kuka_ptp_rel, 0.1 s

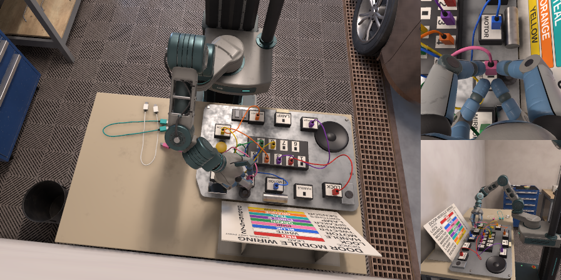R joints 36 -35 27 106 -48 37 76, 560 106 98, -1 59 -81, 71 -56 -42, 17, tips 0 -23 157, 24 0 157, 0 13 153, -14 0 154. Torso joints 593. Base. Camera 830 6 1074, -38 -3 -93, -11 99 1

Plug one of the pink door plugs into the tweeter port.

PTP_REL {A1 0.29, A2 -0.64, A3 0.55, A4 0.23, A5 0.83, A6 -0.69, A7 -0.74}
GRIP(2.7)
